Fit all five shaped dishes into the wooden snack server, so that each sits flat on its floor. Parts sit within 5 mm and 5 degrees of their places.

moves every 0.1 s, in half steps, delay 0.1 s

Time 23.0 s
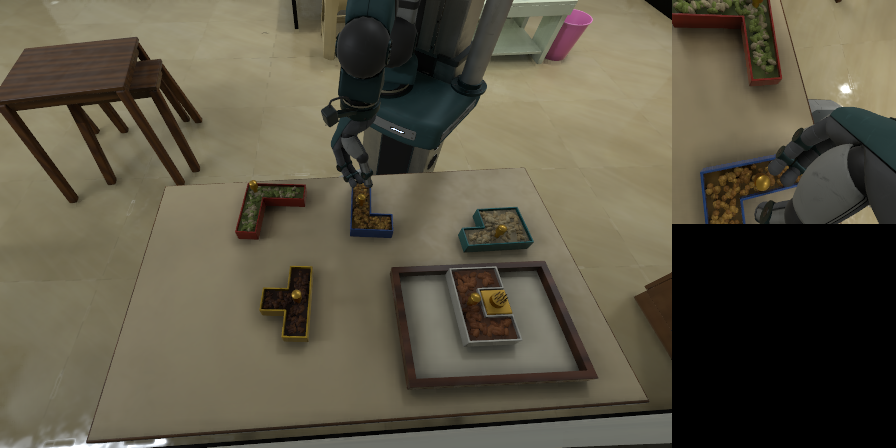C556 R510616356537580453451560563025t515527625i524567625m506567625e527509436

R501540498500498500500
R500534500500498500500
R500526500
R499520502
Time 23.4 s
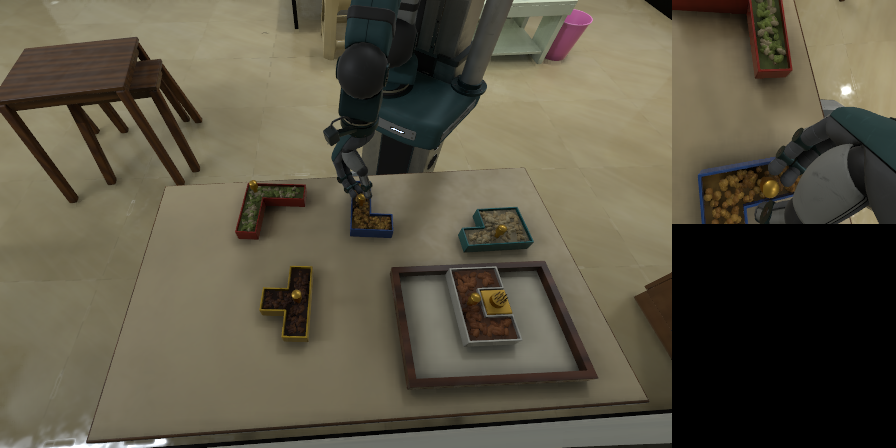C556 R510624356538580453450560563025t515527625i524567625m506567625e526510431

R499514502t500506500i500495500m500495500
R500512500
R500510500t500506500i500495500m500496501
R500508500t500501499i500495500m500496500
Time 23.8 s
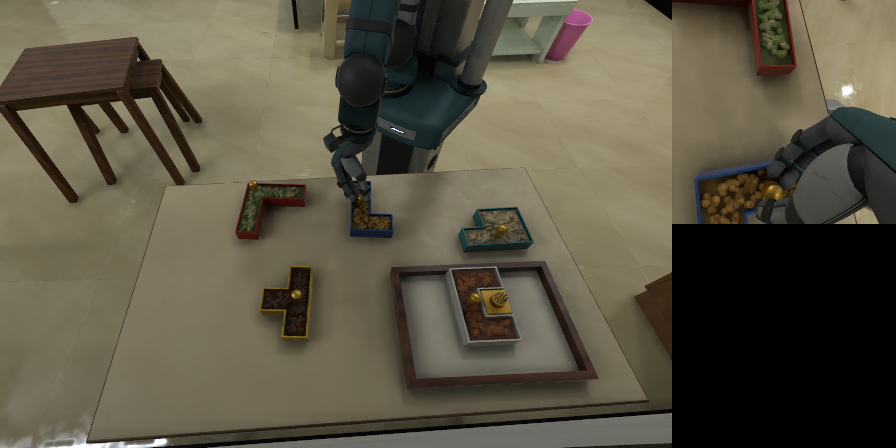C556 R510627356538580453450560562018t515528625i524563625m506561625e526510429

Ri500495500m500496501
Ri500495500m500496501
Ri500495500m500502501
Ri500494500m500503500
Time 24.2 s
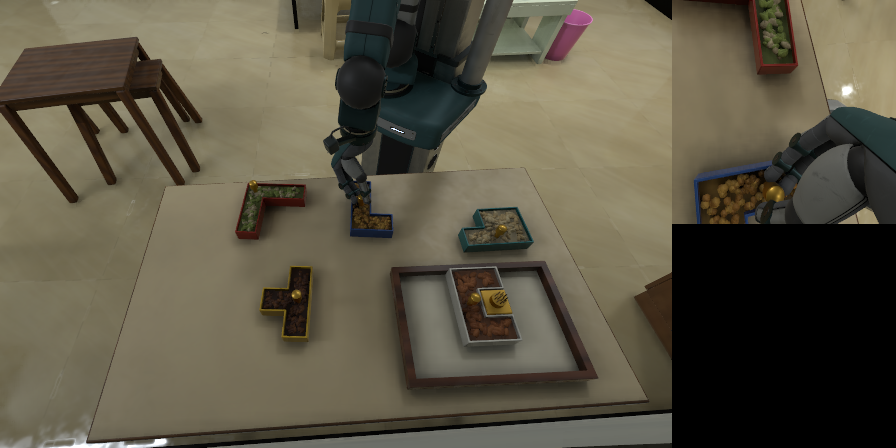C556 R510627356538580453450560563015t514526625i524557626m506556626e525510429

Rt501507499i499498499m500498499
Rt501512498i499497498m500496499
Rt502515496i498495497m500494498
Rm500495498
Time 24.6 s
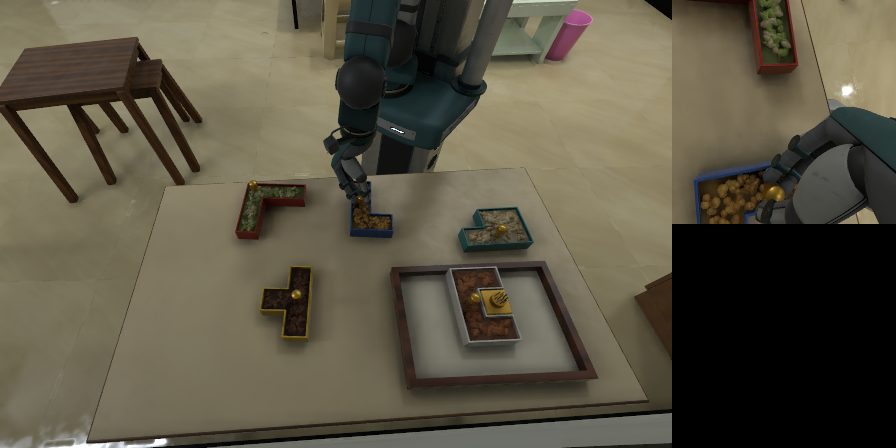C556 R510627356538580453450560563013t515528625i524557626m506556625e525510429

R500496500t501512497i499495498
R500486500t501511497i499496498m500496498
R500470500t501509498
R500454500
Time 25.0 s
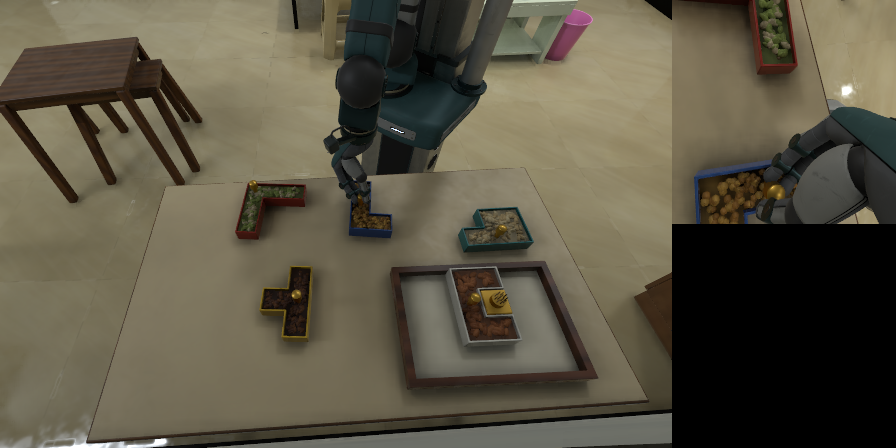C556 R510625356538580453450560563013t515529624i524557625m507557625e526510431

R500438500t500508498m499496498
R500428500500498500500i499495499
R501434496500492500500
R504444489500484500500
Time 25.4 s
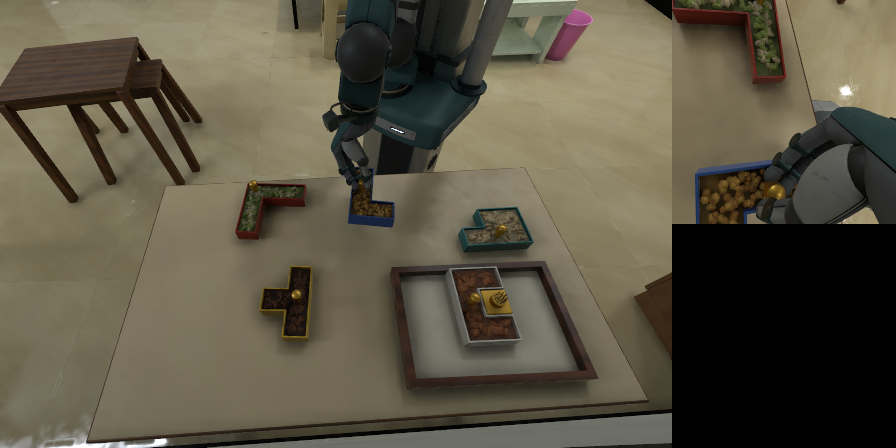C556 R510612356538580453450560562013t515529624i524558626m506557625e528509439

R511460476500470500500
R513474469500458500500t500507498
R516488461500446500500
R517496457500442500500
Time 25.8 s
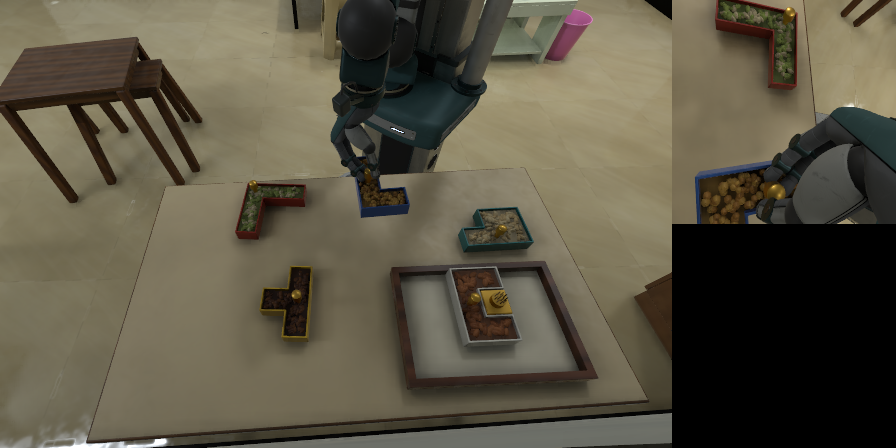C556 R513605351548580464436560548013t515529624i524557626m506556625e528509436

R519500458500440500500
R522500457500438500500
R522498457498438499500
R522498455498438499500
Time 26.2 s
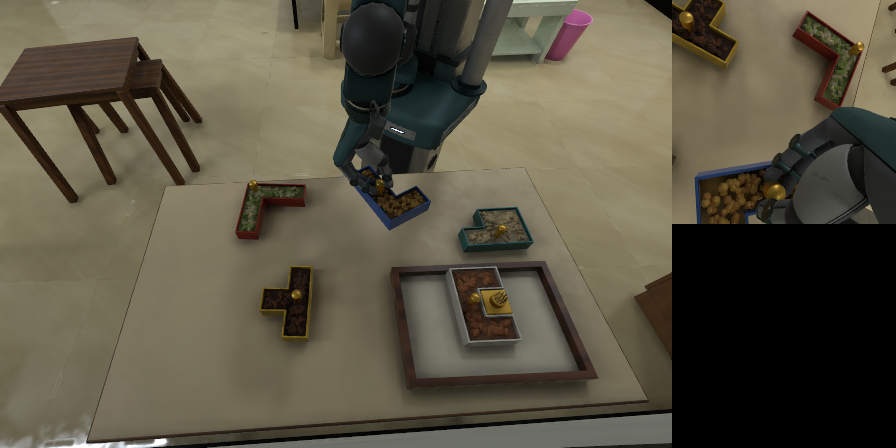C556 R518605343559580489422560515013t515529624i524557626m506556625e526511426

R522500457498438499500
R522500455500438500500
R524500457500438500500
R526500458498438499500
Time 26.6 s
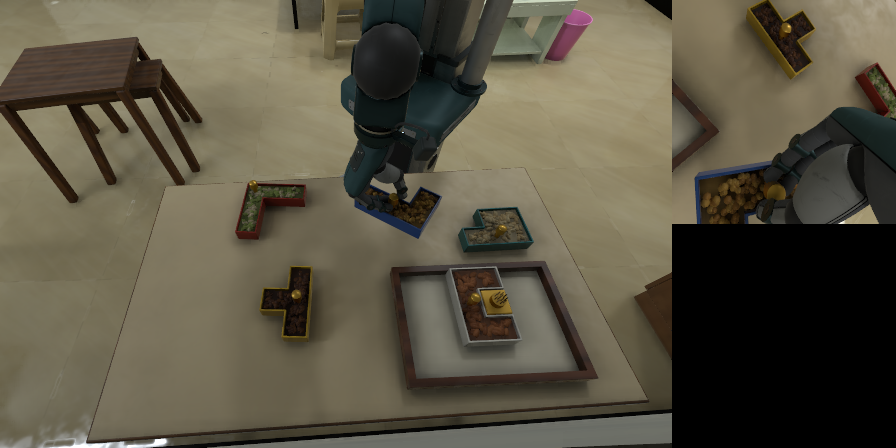C556 R522604334558580517423560479013t515529624i524557626m506556625e526514416

R524500456498438499500
R524498456498438499500
R526500456500438500500
R527500459500436500500
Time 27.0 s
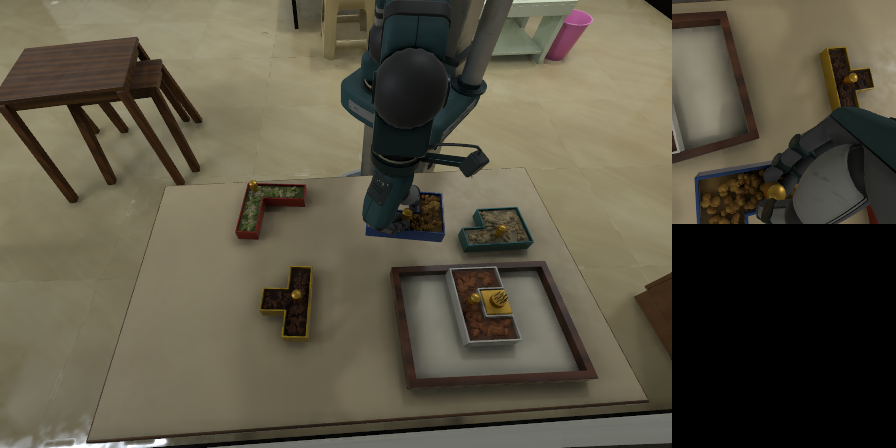C556 R527604326545580541441560447013t515529624i524557626m506556625e527518405

R527500459498436499500
R527498459498438499500
R529498461500438500500
R529500461500436500500
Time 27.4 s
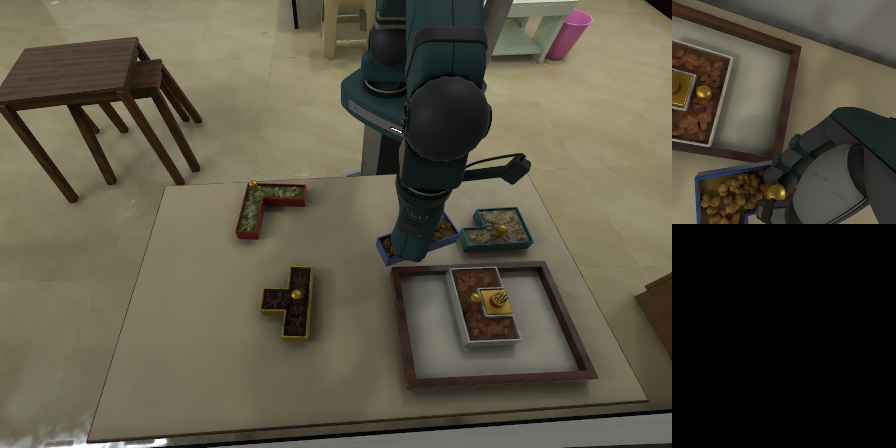C556 R532604318521580557472560426013t515529624i524557626m506556625e529524396

R529500461500436500500
R529498461498438499500
R529500461500438500500
R528500463500438500500
